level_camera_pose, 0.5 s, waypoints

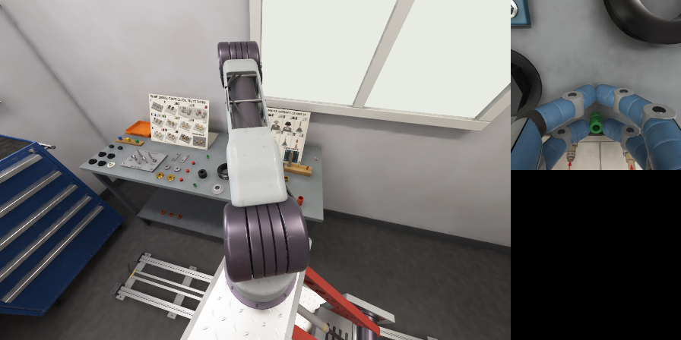R -78 682 753, 0 100 1, -97 0 23, 0, tips 18 -6 147, 18 6 147, -18 13 146, -18 -14 146. Base. Camera 1518, 0 72 69, 100 0 0
R481671438500600501403500523000t500500500i500500500m500500500r500500500 B500500500

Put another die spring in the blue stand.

R488657419500600501403500523000t500504499i500495498m500496499r500504498
